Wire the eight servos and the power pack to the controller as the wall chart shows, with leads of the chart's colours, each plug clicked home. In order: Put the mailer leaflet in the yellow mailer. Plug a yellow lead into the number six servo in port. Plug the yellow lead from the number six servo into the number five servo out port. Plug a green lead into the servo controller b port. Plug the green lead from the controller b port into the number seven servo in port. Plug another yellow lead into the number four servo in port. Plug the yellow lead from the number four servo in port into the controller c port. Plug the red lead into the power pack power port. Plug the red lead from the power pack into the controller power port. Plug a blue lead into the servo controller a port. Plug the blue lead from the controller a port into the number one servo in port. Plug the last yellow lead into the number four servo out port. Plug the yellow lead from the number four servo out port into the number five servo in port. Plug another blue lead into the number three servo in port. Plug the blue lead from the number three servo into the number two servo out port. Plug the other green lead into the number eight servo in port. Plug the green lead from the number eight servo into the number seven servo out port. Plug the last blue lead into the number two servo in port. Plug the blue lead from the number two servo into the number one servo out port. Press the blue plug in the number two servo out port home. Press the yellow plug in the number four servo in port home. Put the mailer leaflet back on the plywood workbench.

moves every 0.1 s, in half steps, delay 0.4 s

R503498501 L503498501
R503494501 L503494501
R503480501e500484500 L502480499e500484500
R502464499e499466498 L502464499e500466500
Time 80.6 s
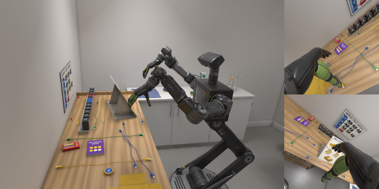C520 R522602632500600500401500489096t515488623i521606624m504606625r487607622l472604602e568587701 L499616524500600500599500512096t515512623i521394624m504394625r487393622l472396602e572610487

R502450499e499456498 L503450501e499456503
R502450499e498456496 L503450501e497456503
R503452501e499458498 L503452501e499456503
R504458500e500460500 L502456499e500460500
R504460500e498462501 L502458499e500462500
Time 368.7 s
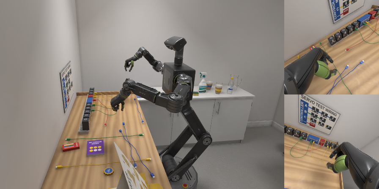C520 R471609715484596479402485510008t515531625i515563626m506543574r490540566l479539559e546613766 L465641560516594530599485496013t515473625i515433626m506456574r490460565l478461559e547604507

L495504504503500501500
L488512512503500503500
L476524524506500504500
L463534535509500505500
L452546544512498508500
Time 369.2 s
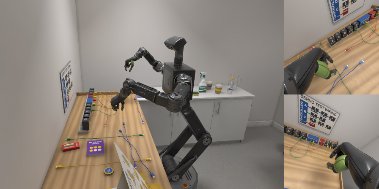C520 R471609715484596479402486510008t515531625i515563626m506543574r490540566l479539559e546613766 L465640560516594530599485496013t515473625i515433626m506456574r490460565l478461559e546604507

L448554549513498509500
L447556551514498511500
L448558550514496511500
L451560551515496513500
L454560552515496513500
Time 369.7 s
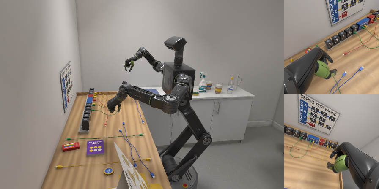C520 R471610715484596479402486510008t515531625i515563626m506543574r490540566l479539559e546613766 L456648568512592537599488496013t515473625i515433626m506456574r490460565l478461559e540609510

L457564551514496511500e471544538
L464568545512496512500e475540536
L474566534509496509500
L484560523505496506500
L492544512504498505500
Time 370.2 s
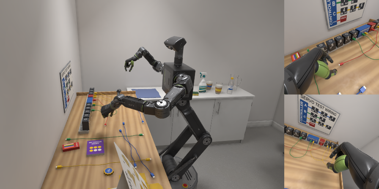C520 R471610715484596479402486510008t515531625i515563626m506543574r490540566l479539559e546613766 L440666584502587550600499497013t515473625i515433626m506456574r490460565l478461559e529623521

L500528504
L502512499
hold
hold
hold
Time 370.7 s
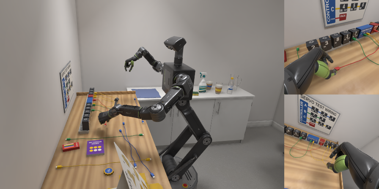C520 R471610716484596479402486510008t515531625i515563626m506543574r490540566l479539559e546613766 L434680591497584555600505499013t515473625i515433626m506456574r490460565l478461559e526630527

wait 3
R502500499503496501500t500496500i499504500 L507490492498500501500
R500506500503492503500 L512480483496500500500
R497514503506486504500i500503500 L521464468493502499500
R496522506511478504500 L530448455493504499500
R494528507514472507500 L537434443491506500500
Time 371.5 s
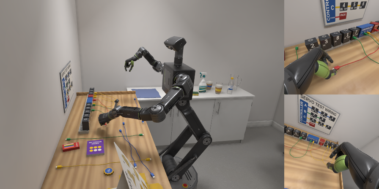C520 R471610716484596479402486510008t515531625i515563626m506543574r490540566l479539559e546613766 L434682591496583555600505499013t515473625i515433626m506456574r490460565l478461559e526631527

R494532507515470508500 L543428436487506500500
R494536507515470508500 L547424434487506500500
R497538508516468510500 L547424434487506500500
R497540508516468510500 L550426437486506498500
R497542508516468510500 L554428440486506498500
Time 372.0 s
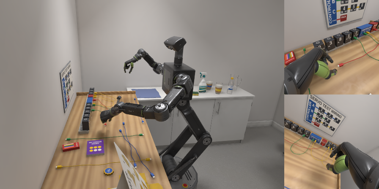C520 R469615717483597484402482493013t514527625i515566626m506543574r490540566l479539559e548619765 L440672582497587550600505497013t515473625i515433626m506456574r490460565l478461559e532624519

R499542507516470510500 L556428441485504500500
R501542506517470512500 L561428441485504500500e560456472
R503544507517468512500 L562428445485504500500e562458476
R503544507517468512500 L562428445485504500500
R503546507517470512500 L565432446483502501500
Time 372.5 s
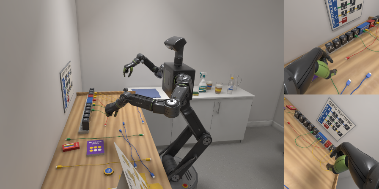C520 R467627720477597494411476460013t514527625i515566626m506543574r490540566l479539559e553631761 L455651563500593536600504491013t515473625i515433626m506456574r490460565l478461559e548610507

R504544509517470512500 L567432449483502501500
R506540508515472513500 L571432454483502501500
R505534506511478510500 L574434455482500504500
R504524505508484507500 L576436456482500504500
R503514503504490505500 L576436456484500503500
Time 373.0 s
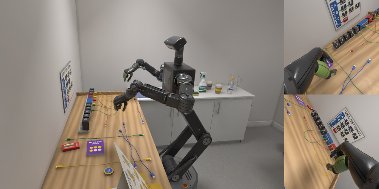C520 R467640723467594502429476434013t514527625i515566626m506543574r490540566l479539559e560639757 L471633548499598522599504489013t515473625i515433626m506456574r490460565l478461559e565601502

R503506501 L570442461484500503500
R500502500501498502500 L560450468486500502500
R500500500 L540466477489500501500e526502503
R500498500 L524480485
L510490493497500499500
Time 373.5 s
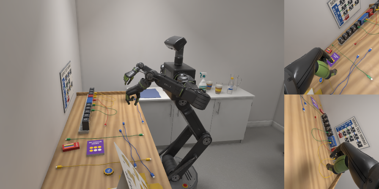C520 R468647724459591504442477422013t514527625i515566626m506543574r490540566l479539559e563643754 L491616535495600506599506488013t515473625i515433626m506456574r490460565l478461559e584596502

hold
L498498501
hold
hold
hold
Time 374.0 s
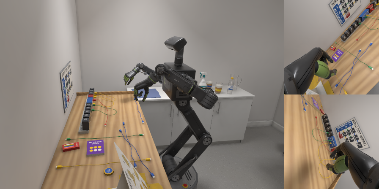C520 R468647724459591504443477421013t514527625i515566626m506543574r490540566l479539559e563644755 L499609531494600499599506488013t515473625i515433626m506456574r490460565l478461559e589596502

hold
L498500501
hold
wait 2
B500500502
B499499507
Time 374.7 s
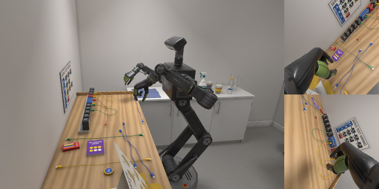C520 R468647724459591504443477421013t514527625i515566626m506543574r490540566l479539559e563644755 L499609531494600499599506488013t515473625i515433626m506456574r490460565l478461559e588596502

B498498514
B497496523
B497495531
B496494538
B495493544
B494492551
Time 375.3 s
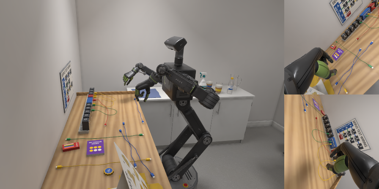C520 R466647721459591502445477420013t514527625i515566626m506543574r490540566l479539559e561644755 L502610529494600499599506491013t515473625i515433626m506456574r490460565l478461559e591596503

B494491557
B493490563
B493489568
B492489573
B492488577
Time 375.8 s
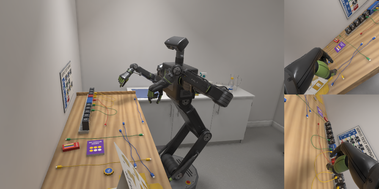C520 R454647704459591495461477411013t514527625i515566626m506543574r490540566l479539559e540644754 L525610522494600498599506509013t515473625i515433626m506456574r490460565l478461559e619596513

B491487579
B491487582
B491487584
B491486585
B491486584
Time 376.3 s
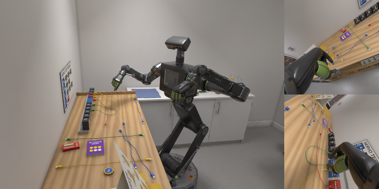C520 R444647679461591485483477404013t514527625i515566626m506543574r490540566l479539559e518644749 L557610519495600497594506533013t515473625i515433626m506456574r490460565l478461559e646596530

B491487584
B491487583
B492487581
B492487578
B492488575
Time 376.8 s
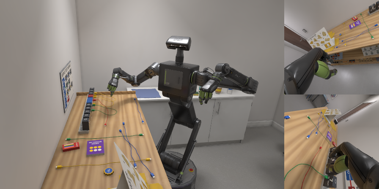C520 R440647640469591473517477404013t514527625i515566626m506543574r490540566l479539559e484643729 L601609528496600495577506563013t515473625i515433626m506456574r490460565l478461559e684596573

B492489571
B493490566
B494491560
B494491555
B494492548
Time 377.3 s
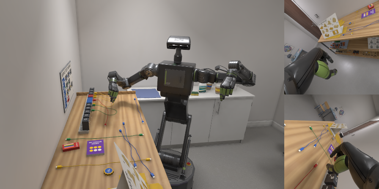C520 R448647608478591465544477413013t514527625i515566626m506543574r490540566l479539559e464643706 L634609547498600494556506582013t515473625i515433626m506456574r490460565l478461559e700596613

B495494541
B496495534
B497496527
B498497519
B499498511
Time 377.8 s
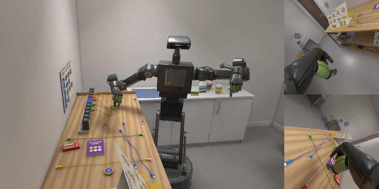C520 R457647590485591462559477422013t514527625i515566626m506543574r490540566l479539559e456643691 L651609563499600494540506591013t515473625i515433626m506456574r490460565l478461559e704596638

hold
hold
hold
hold
hold
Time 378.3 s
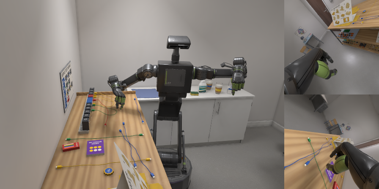C520 R462647583488591460564477427013t514527625i515566626m506543574r490540566l479539559e453644682 L657609571500600494533506594013t515473625i515433626m506456574r490460565l478461559e705596652

R495504503499498503500
R489512505498494505500
R479524507494488511500
R472534511492484515500
R466542513489478518500
R464546512488476521500
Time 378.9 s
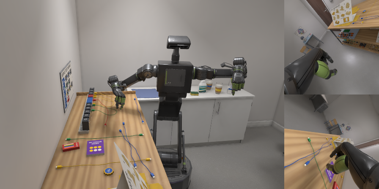C520 R461648583487591460565478428013t514527625i515566626m506543574r490540566l479539559e453644683 L657610571500600494533506594013t515473625i515433626m506456574r490460565l478461559e705596652

R464546512488474521500
R466544512490472520500
R467540515490470520500
R467536520491470519500
R466528527492468517500
